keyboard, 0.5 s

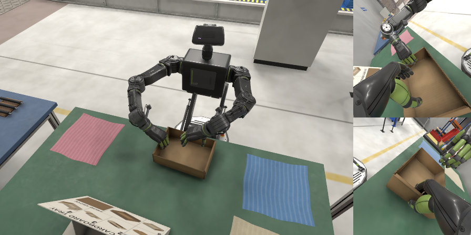R -106 980 725, -2 100 0, 95 2 -30, 3, tips 16 49 122, 21 68 124, 4 67 123, -12 66 121, -27 68 109. L 70 876 648, 1 100 0, 95 -1 -32, 67, tips 15 -5 124, 21 -88 125, 4 -88 125, -13 -89 122, -27 -90 109. Base. Camera 1014, -1 73 68, 100 2 0

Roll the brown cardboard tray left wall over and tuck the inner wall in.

R> r1 z7 thumb -3 -36 20 index 1 23 6 middle 0 13 3 ring -1 10 2 little 0 5 0 L> d5 f1 w4 q7 x15 thumb 0 -9 0 index 0 7 0 middle 0 8 0 ring 0 9 0 little 0 5 0
